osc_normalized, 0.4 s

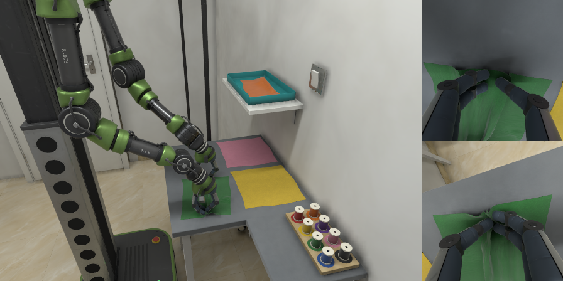R 387 -248 16, 0 0 -100, -98 20 0, 0, tips 0 -8 143, 12 8 145, -12 8 145. L 430 -48 16, 0 0 -100, 100 -9 0, 10, tips 0 13 144, 12 -13 146, -12 -14 146. Base. Camera 263 -1042 777, 17 85 -50, 98 -21 -3

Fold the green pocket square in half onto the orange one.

[0.000, 0.000, 0.000, 0.000, 0.000, 0.000, 1.00, 0.000, 0.000, 0.000, 0.000, 0.000, 0.000, 0.000, 0.000, 0.000, 0.002, -0.001, -0.005, 0.000, 0.000, 0.000, 1.00, 0.000, -0.046, -0.018, 0.000, 0.036, -0.014, 0.000, 0.039, -0.014, 0.000, 0.000, 0.000]
